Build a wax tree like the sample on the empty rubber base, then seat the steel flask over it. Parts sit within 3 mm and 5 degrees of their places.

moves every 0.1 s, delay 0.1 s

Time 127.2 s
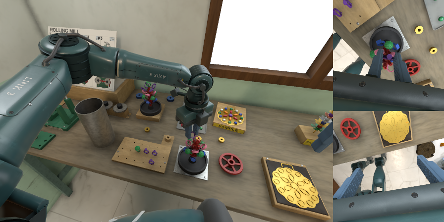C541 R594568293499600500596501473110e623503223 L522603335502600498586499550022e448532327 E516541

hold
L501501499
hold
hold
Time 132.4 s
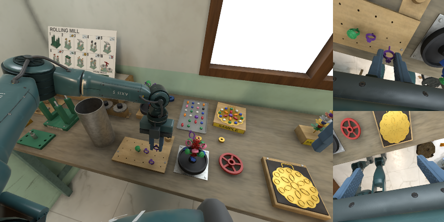C541 R594568293499600500596501473110e623503223 L491618332494598484599503484022e425541324 E516541

L532477488513487502500
L533478487513486502500
L533480487513486502500
L534481487513486502500e543479500
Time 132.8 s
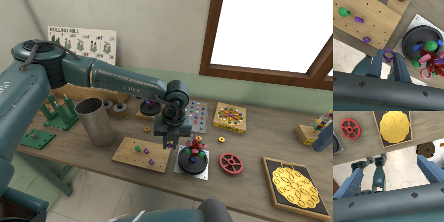C541 R594568293499600500596501473110e623503223 L502609327493600499600507501022e435534326 E516541

L534482488513487502500e545482498
L534483489513487502500e546484495
L533485490513486502500
L531488491513486502500
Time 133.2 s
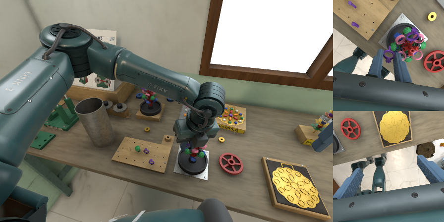C541 R594568293499600500596501473110e623503223 L518600321488598518597507525022e454527326 E516541

L529491493513487501500
L521498498513487501500
L512505503512488501500
L504509507508492501500
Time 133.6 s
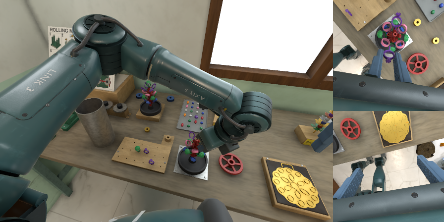C541 R594568293499600500596501473110e623503224 L530597318481592533590503544022e472523321 E516541

L498510507
L497506505
L498503502500500500500
hold
